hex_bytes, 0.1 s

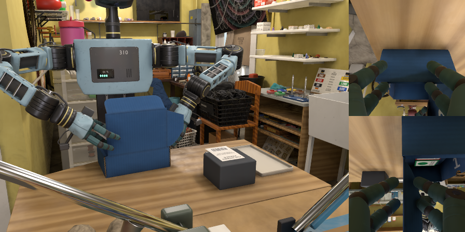R -194 290 867, 75 57 33, -39 -1 92, 20, tips 19 -19 130, 19 17 129, -19 22 130, -19 -18 130. L -33 337 1028, -54 81 -23, 39 0 -92, 56, tips 19 36 131, 19 -36 131, -19 -36 131, -19 36 131. Base. Camera 1290, 0 24 97, 100 1 0

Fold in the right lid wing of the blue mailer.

800800800800800800C31800800800800800800800812804800800800800800800800800800800800800800800800800800800800800800800800800800
